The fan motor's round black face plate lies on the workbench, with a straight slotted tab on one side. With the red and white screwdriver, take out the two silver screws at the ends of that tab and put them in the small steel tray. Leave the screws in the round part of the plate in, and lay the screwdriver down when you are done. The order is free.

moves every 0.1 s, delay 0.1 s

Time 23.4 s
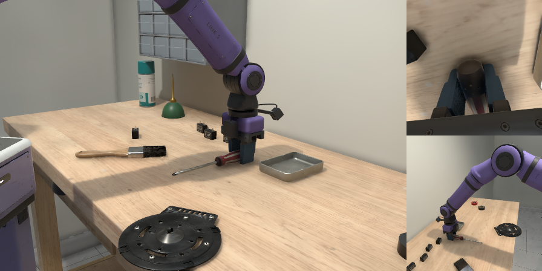C516 R520585470500600500561500421027e453467428

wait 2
R499480499501500497500
R498462498503500495500
R497457498506500491500
R497463498509501487500
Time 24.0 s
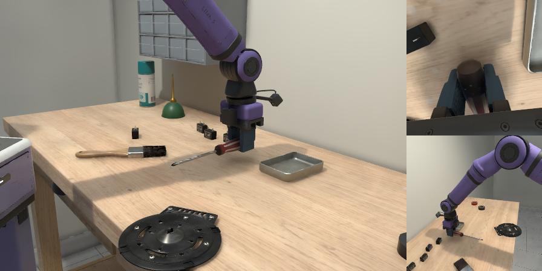C516 R520572470510599507561499421027e448457425

R496465498510501485500
R496468497510501486500
R496468497510501486500
R496469497510501485500
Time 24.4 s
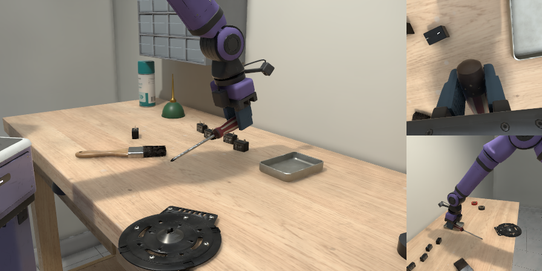C516 R519560469529594520559499420027e439442418

R495470498509500485500
R495471498509500485500
R495472498510501486500
R495474497510501486500
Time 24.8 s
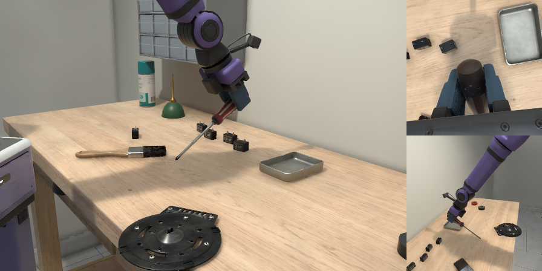C516 R517548468548581532558497419027e431432413

R495476497510501485500
R496477497510501485500
R496478497510501485500
R495480497510501485500
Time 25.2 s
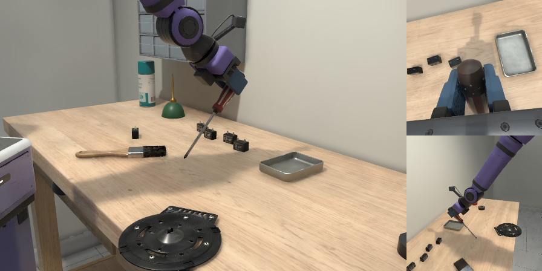C516 R516538467565563542556497417027e427427409

R494482498510501486500
R494485497510500486500
R494487497510500485500
R494489496510501485500
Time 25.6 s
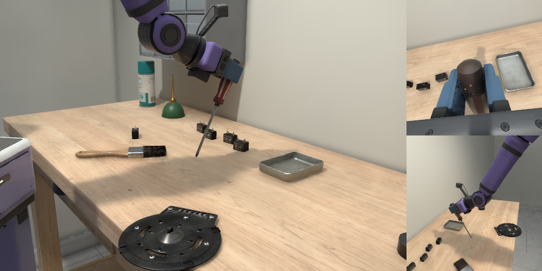C516 R514532466577541549555498416027e426426407

R494491497510501485500
R494494496510501485500
R494496496510501485500
R494498496510501485500
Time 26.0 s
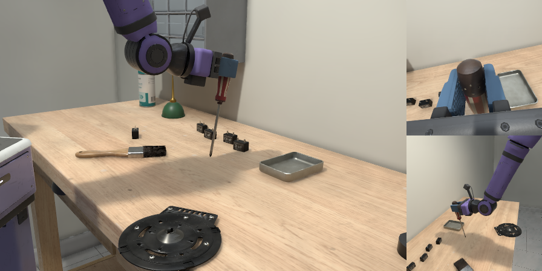C516 R511529464584512552553498415027e430429409

R494501497510501484500
R493504497510501485500
R492506496510500485500
R493507496510500486500
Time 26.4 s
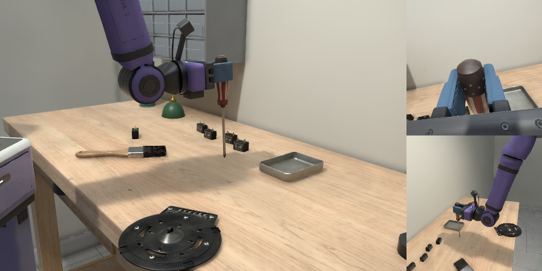C516 R509531463585489551552499414027e439438413

R495505497506501491500
hold
R499498500500500499500
hold
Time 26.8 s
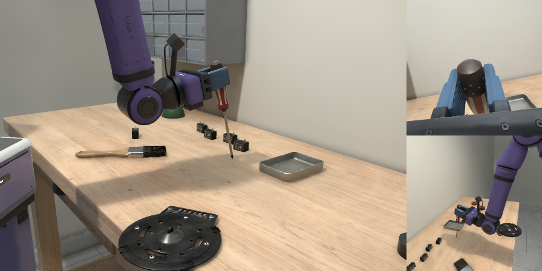C516 R508532462584479550551500414027e442443415

R499500500500500500508
R499504500
R499508500
R499506499
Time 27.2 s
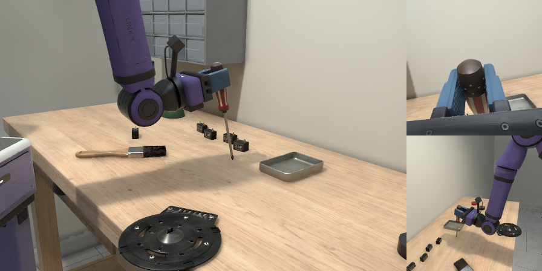C516 R508535462584480550551500414027e444445415

hold
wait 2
R499500500
R499501500
R499501500
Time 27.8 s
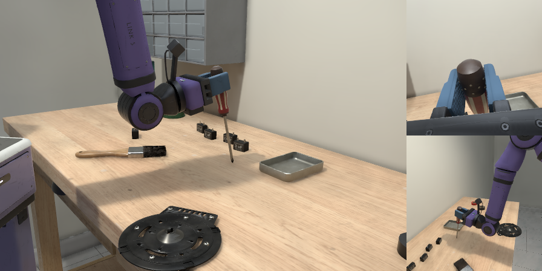C516 R508536462584480550551500414027e444446415

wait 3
R499500500
R499501500
R499502500
hold
hold
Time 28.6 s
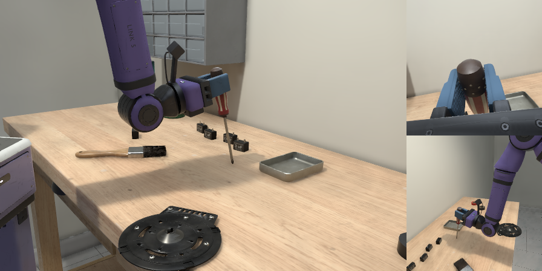C516 R508536462584479550551500414027e445446416

R500502501496500507500
R501503501492500514500
R501503501490500517500
R501503501490500518500
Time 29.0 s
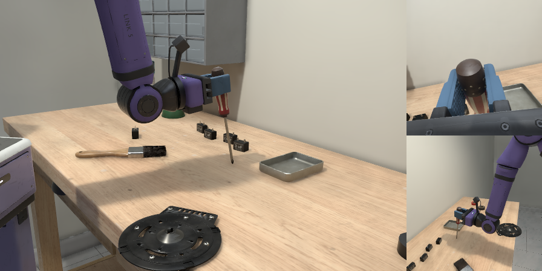C516 R509537463586497551551500414027e440440413

R501503501490500518500
R501502501490500517500
R501502501490500517500
R500502501490500518500
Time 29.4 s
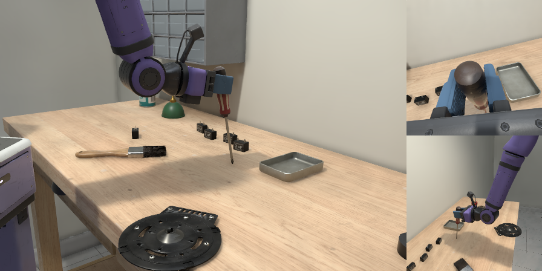C516 R510539463582529549551500414027e433432410

R500503500489500518500
R500503500490500516500
R499503499490500517500
R499503499490500517500
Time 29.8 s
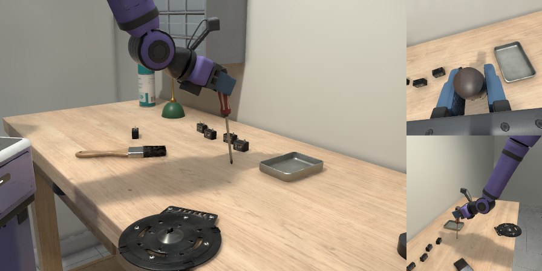C516 R510540463573552544551500414027e427426407

R499502500490500517500
R499503500490500517500
R498502500490500516500
R498502500490500516500
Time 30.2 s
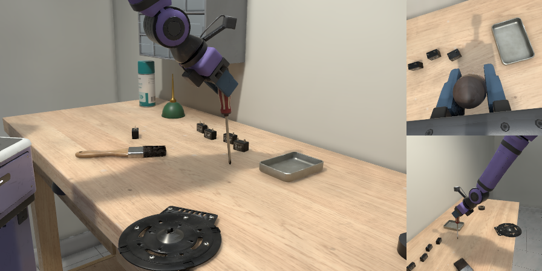C516 R510541463556576533551500414027e424425409

R498502499490500517500
R499503499491501517500
R498503499491500516500
R498503499490500516500
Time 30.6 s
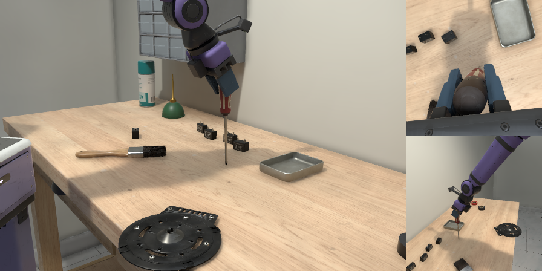C516 R510542463536591522551500414027e423426414

R498503499490500517500
R498503499490500517500
R498503499490500516500
R497503499490500516500
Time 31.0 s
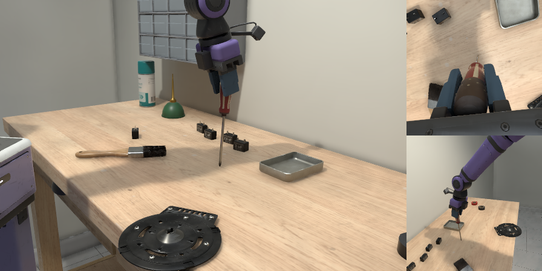C516 R509543463513599508551500414027e427431419

R498502499490500516500
R499500500491500516500
R505499503492501513500
R511499506494500511500
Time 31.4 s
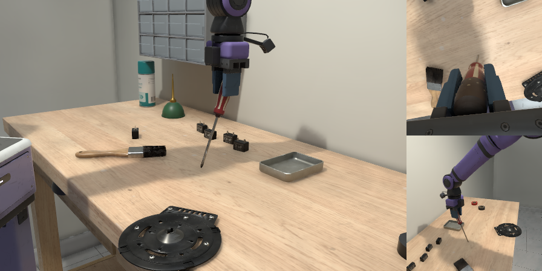C516 R510543463493600496551500414027e434440423

R511498507495500508500
R509498505496500506500
R504499504
hold
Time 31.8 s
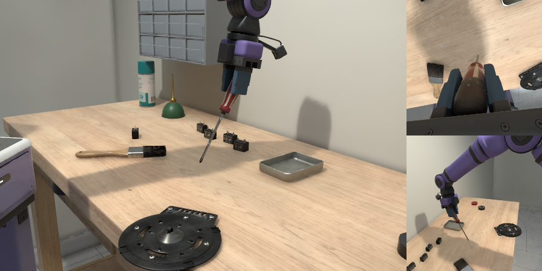C516 R514543466484598490551500414027e440447426

R498500500
hold
R499500499
hold
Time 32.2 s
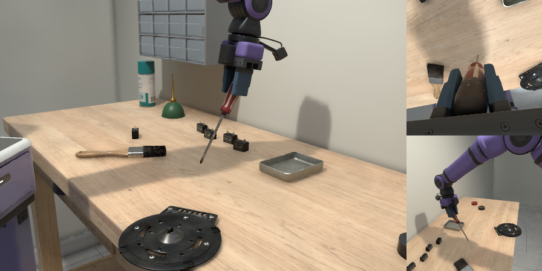C516 R514544466484598490551500414027e440448426

hold
R499498500
hold
R499500500
R499502500
hold
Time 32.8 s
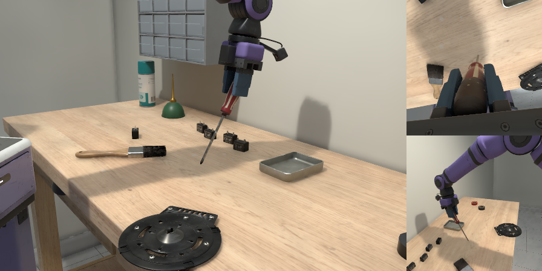C516 R514545466484598490551500414027e440448427

hold
hold
R499501499
R499502499
hold
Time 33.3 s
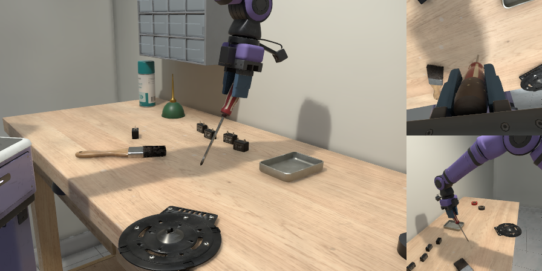C516 R514545466484598490551500414027e440448427

R498499500
hold
R499499500
R499499499500500500490
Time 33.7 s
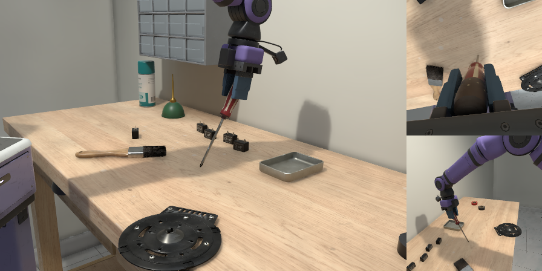C516 R514546466484598490551500414027e440448427

R499499499
hold
R499498500
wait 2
R499494500
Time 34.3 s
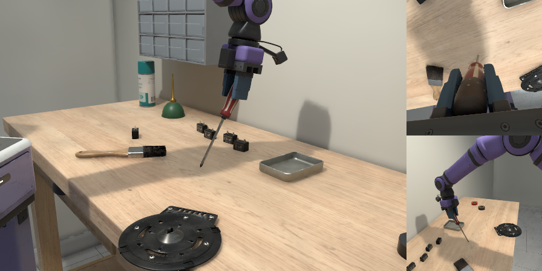C516 R514546466484598490551500414027e440448427

R499488500
R499481499
R499477499
R499484499
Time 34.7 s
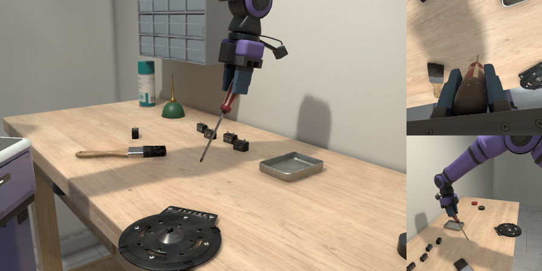C516 R514540466484598490551500414027e439446426

hold
R499498500
hold
hold
hold
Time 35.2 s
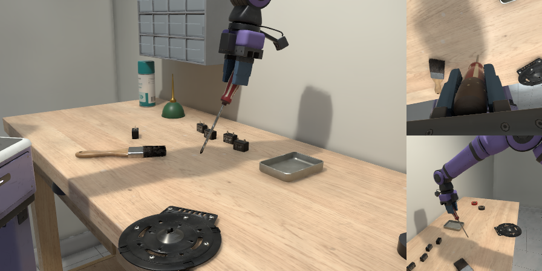C516 R514538466484598490551500414027e438445425

R494495496504500493500
R488492493508500487500e474468489
R485491491510500484500
R486493491510500483500
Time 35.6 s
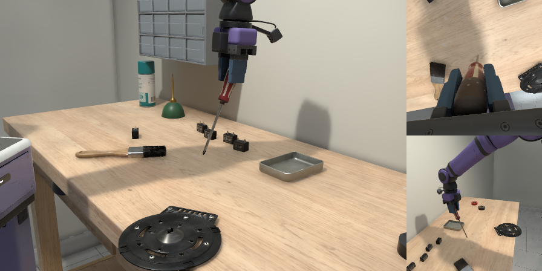C516 R511536464499600500551500414027e430435421

R486495490509500484500
R485497491509500484500
R485499491510500484500
R484500491510500484500
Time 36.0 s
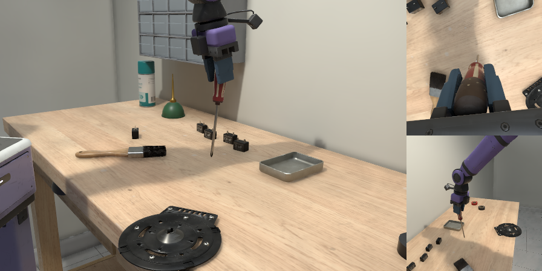C516 R505535460523596514551500414027e419424414

R484503491509500484500
R484506491509500483500
R485508491510500483500
R486509491510500484500
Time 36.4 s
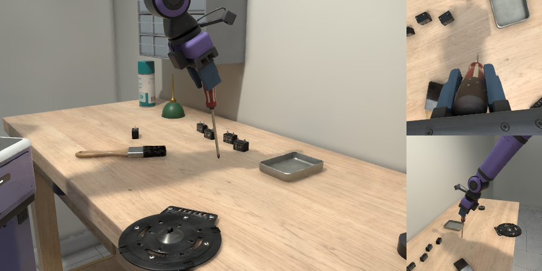C516 R498539455549583529551500414027e415418407

R486511491509500484500
R487512492509500485500
R491511496506500490500
R496509498
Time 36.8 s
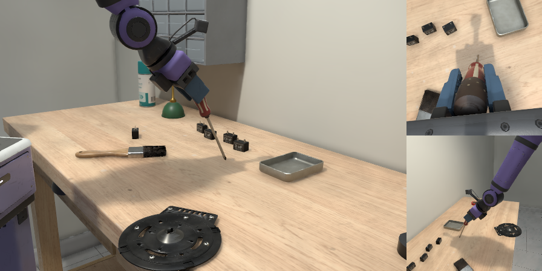C516 R494544453562570536551500414027e419419402

R498508500
R500506500
hold
R499500500
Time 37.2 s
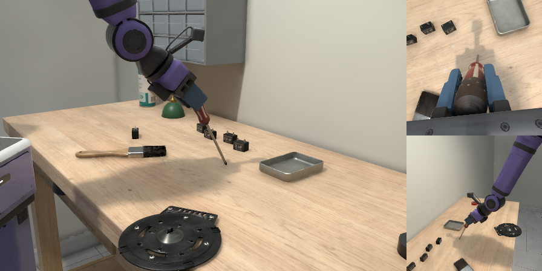C516 R494547453562570537551500414027e421421403

hold
hold
R499500500
R499501500
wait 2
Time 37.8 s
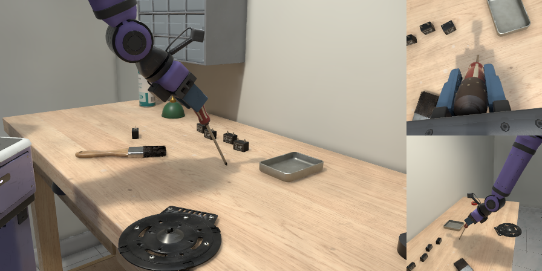C516 R494547453562569537551500414027e421421403

R499500500500500501508
R499499500
hold
hold
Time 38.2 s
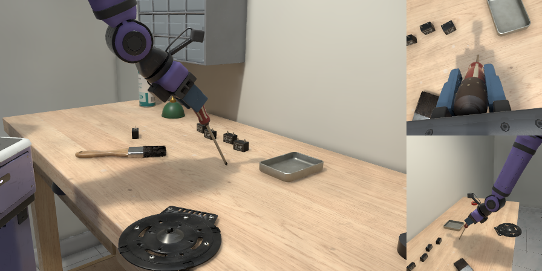C516 R494547453562569537551500414027e421421403

R498499499498500504500
R498500499495500508500
R498501499493500512500
R497501499491500514500
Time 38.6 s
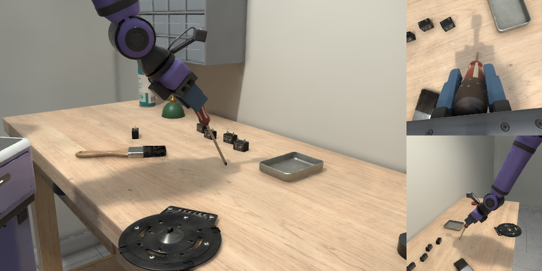C516 R494547452557575533551500414027e420420404

R497501499491500515500
R497501499491500515500
R497501499491500515500
R497500499492500514500
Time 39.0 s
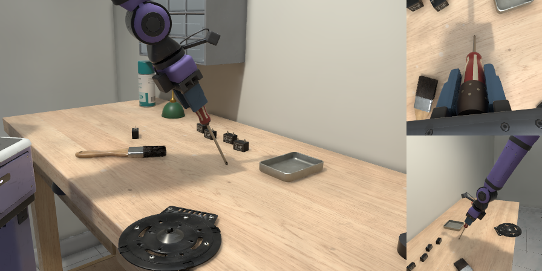C516 R493548452539589523551500414028e417421410

R498500499493500512500
R498501499495500509500
R498501499497500505500
R499500500
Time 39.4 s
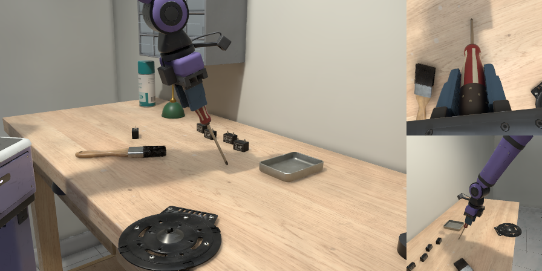C516 R492548452525596515551500414028e417422413

hold
hold
R503496502498500504500
R508493505495500508500
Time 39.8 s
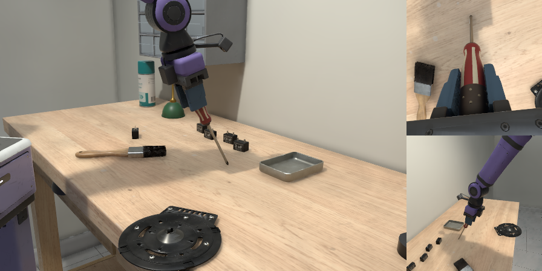C516 R493548452522597513551500414028e418423414

R514491509493500511500
R518491511493500513500
R519492511492500513500
R519493511492500513500
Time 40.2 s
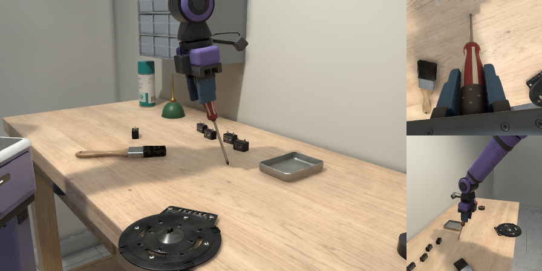C516 R499544456506600504551500414027e424429419

R518494512492500513500
R518496510493500512500
R515498509494500510500
R511500506496500507500
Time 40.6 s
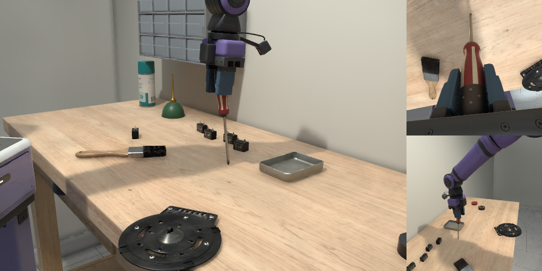C516 R508542461485599491551500414028e434440425

R506503504498500504500
R502505501
R500507500
R498508500
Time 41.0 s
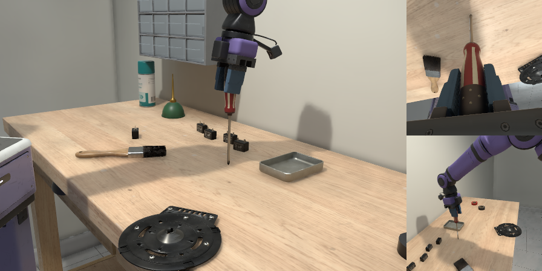C516 R510542462482598489551500414027e436444426

R498509500
hold
R498509499500500500500
hold
R497509499500500500490
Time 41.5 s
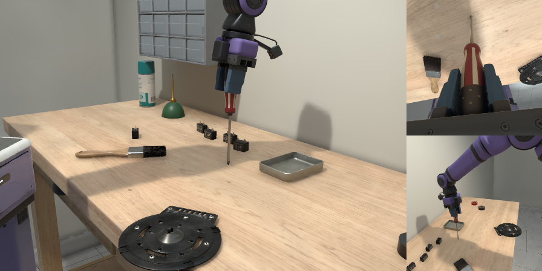C516 R510542462482598489551500414028e437444426

hold
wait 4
R497504499
R497498499
R497488499
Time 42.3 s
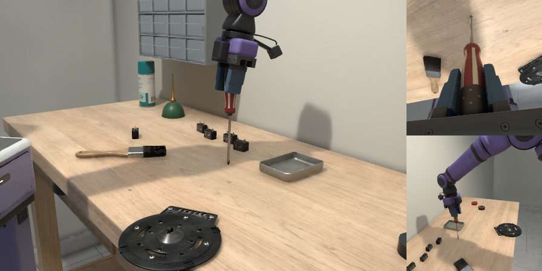C516 R510542462482598489551500414027e436444426

R498479499
R499483499
hold
hold
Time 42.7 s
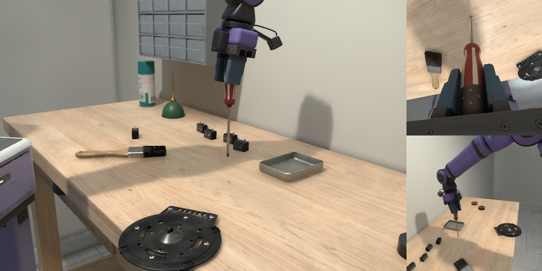C516 R510536462482598489551500414027e435441425

hold
R496496493500509499500
R492494484500517499500
R490494471501520499500
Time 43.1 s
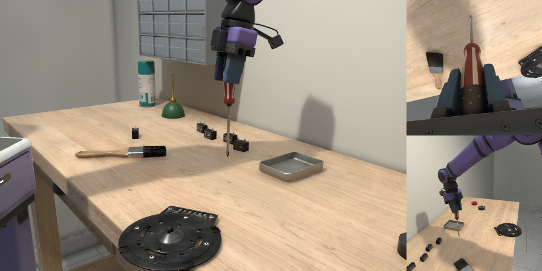C516 R508535459481598491540500409027e433439423

R488497460501521500500e489481484
R485498450500520500500
R483498445500519500500
R483498438500520500500
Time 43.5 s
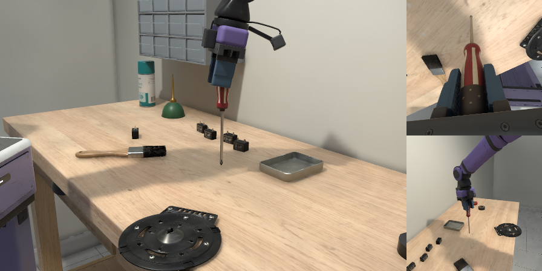C516 R502535436480598499507500400027e428430415

R482499436500521500500
R482499437500521500500
R484498441500520500500
R486498447500520500500
